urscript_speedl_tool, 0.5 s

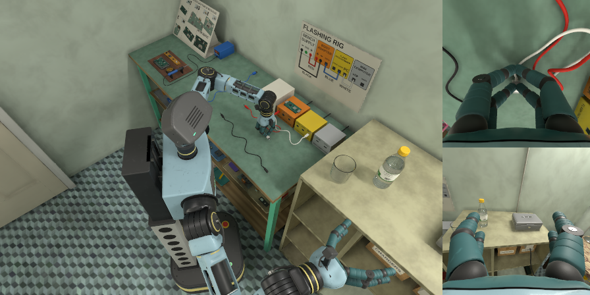R 281 686 205, 92 7 39, 40 -18 -90, 112, tips 19 -66 131, 19 66 131, -19 66 131, -19 -66 131. L 147 1135 953, 0 100 0, 87 0 50, 0, tips 19 3 130, 19 -6 130, -19 -7 132, -19 7 132. Base. Camera 1157, -6 80 60, 100 7 0

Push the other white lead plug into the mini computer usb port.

speedl(in_tool([0.000, 0.000, 0.000, 0.00, 0.00, 0.00]), a=5) # right
rq_move(0) # right
set_thumb([0.000, 0.000, 0.000]) # right
set_index([0.000, 0.000, 0.000]) # right
set_middle([0.000, 0.000, 0.000]) # right
set_ring([0.000, 0.000, 0.000]) # right
speedl(in_tool([-0.003, 0.002, -0.087, 0.00, 0.00, -0.03]), a=5) # left
rq_move(255) # left
set_thumb([0.000, 0.000, 0.000]) # left
set_index([0.000, 0.000, 0.000]) # left
set_middle([0.000, 0.000, 0.000]) # left
set_ring([0.000, 0.000, 0.000]) # left
set_base([0.000, 0.000, 0.000])
